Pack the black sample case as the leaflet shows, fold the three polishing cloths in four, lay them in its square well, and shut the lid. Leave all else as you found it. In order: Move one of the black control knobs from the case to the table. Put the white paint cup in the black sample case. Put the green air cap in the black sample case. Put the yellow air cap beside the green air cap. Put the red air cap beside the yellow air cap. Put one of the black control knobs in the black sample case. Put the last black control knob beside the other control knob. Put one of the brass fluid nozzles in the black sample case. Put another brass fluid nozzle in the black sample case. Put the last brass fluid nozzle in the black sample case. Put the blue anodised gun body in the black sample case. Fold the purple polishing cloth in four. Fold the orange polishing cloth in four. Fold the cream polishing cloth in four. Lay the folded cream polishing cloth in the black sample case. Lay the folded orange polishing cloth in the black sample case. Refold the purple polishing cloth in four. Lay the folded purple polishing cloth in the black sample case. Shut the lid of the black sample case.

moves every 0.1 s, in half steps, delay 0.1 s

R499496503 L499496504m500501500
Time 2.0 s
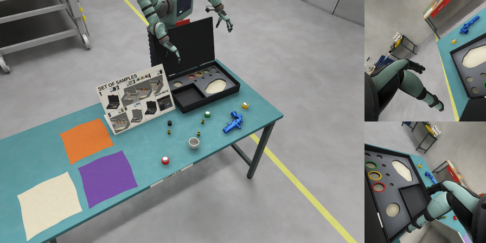C548 R483733593500600500582500443081t513490603i518589604m503589605e430635641 L567713650500600500418500558081t513510603i518411604m503410605e586674728

R499494503m500499500 L504496507t500499500i500501500
R501490502t500501500 L515496512
R503480501t500503501i500498501e503494508 L532494521t500498501i500504501m500503500
R504470501t500515504i500490503m500494501e489496512 L551490534t500496501m500501500
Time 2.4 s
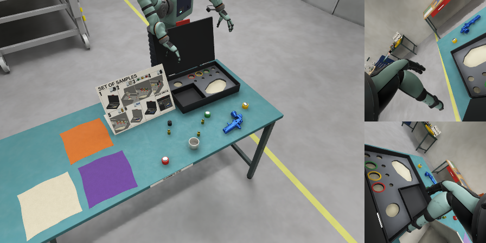C548 R483732593500600500582500443081t513490603i518589604m503589605e431634641 L568713651500600500418500558081t513509603i518412604m503411605e587674730

R504464499t500503501i500496501m500496500e479500513 L561490543t500494501i500505501m500505500
R501462497t500508501i500497500m500498500e477504512 L559490546i500504500m500505500
R501464497t500498499i500502499m500499500e478504511 L551492551t500496500i500504500m500505500
R501464497t500499499i500501499m500497500e482504510 L540496556i500501500m500501500
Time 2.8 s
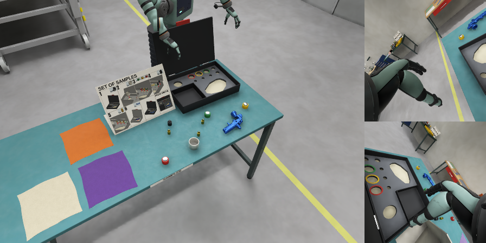C548 R484726592500600500582500443072t513498606i518581607m503585606e427634645 L581711659500600500418500558074t513504605i518418606m503416605e594676740

R499464498t500499499i500502499m500496500e482504510 L527500563t500489501i500506501m500503500
R499464498498498501500i500503499m500496500e482504510 L519502570t500498500i500503500m500503500
R500464500t500502500m500497500e482506510 L514502575t500497500i500502500m500502500
R501462504496496501500t500502500i500503498m500497500e482506508 L513504578t500488500i500507500m500505500
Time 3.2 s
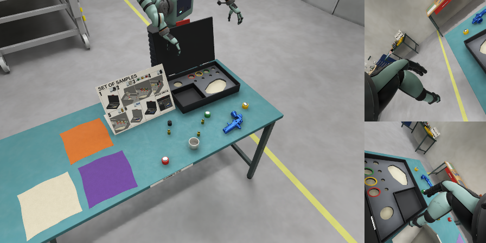C548 R485717590500600499582500443069t513499605i518579607m503581606e422635647 L588712674500600499418501558063t513497605i518423606m504420605e600677754

R501462504495494504500t500503501i500506499m500499500e482506508 L511506578t500501500i500499500m500501500
R501464502497494503500t500514501i500498501m500496500e484508508 L511506577t500494500i500504500m500504500
R501466502496494501500t500502500i500502499m500498500e485508507 L511506577t500505499i500499499m500502500
R501464504496494501500t500499499i500496499m500498500e485506507 L511504577i500498499m500501500
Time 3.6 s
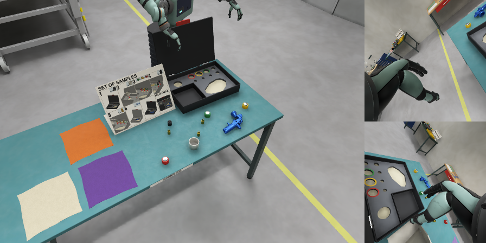C548 R485710590498600497584500447059t513506606i517579607m504577606e418636650 L591714691500600499418501558055t513493605i518426606m504423605e603678771

R499462504497494503500i500500499e485506507 L511504577t500502500i500499500m500501500
R499464503495494504500t500507500i500500501m500495500e487508506 L511506577i500501500
R499464503494494502500t500501500i500502499m500497500e489506506 L511506577t500498500
R499462504496494501500t500501500i500499499e491504505 L511504577t500492500i500506500m500503500
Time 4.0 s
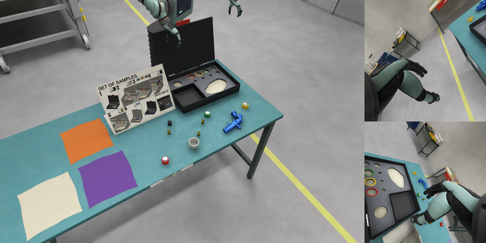C548 R485702590496600493587500450058t513506605i517579607m504574606e415638651 L593715708500600499418501558057t513495605i518425605m504425605e602678789

R499462503496494501500t500499500i500494499m500499500e492504503 L511504577t500499500i500502500m500501500
R499464503497494503500t500505499i500501500m500497499e494504502 L511506577t500491500i500508500m500505500
R499466503497494503500t501515499i500496501m500493499e494506500 L509504573t500501500i500501500m500503500
R499470503496496501500t500501500i500498500m500499500e491510497 L509504565i500499500
